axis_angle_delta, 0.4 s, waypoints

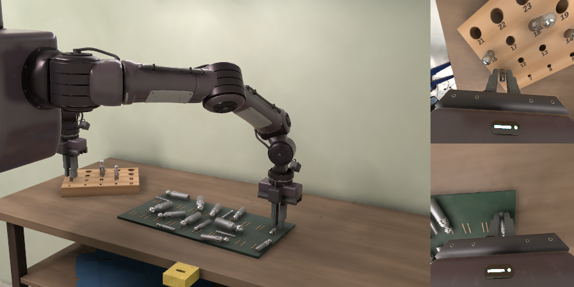R 566 -477 21, 0 0 -100, -3 -100 0, 8. L 526 237 58, 1 0 -100, 0 -100 0, 17. Base. Camera -659 -928 586, 85 45 -25, 47 -88 2

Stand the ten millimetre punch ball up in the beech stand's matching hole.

right position: -0.2 1.0 4.0; rotation: 0.34 0.43 -0.84 4.1; gripper: 0.0
left position: 0.0 0.0 3.4; rotation: -0.94 0.34 0.00 0.4
base: 0.0 0.0 0.0
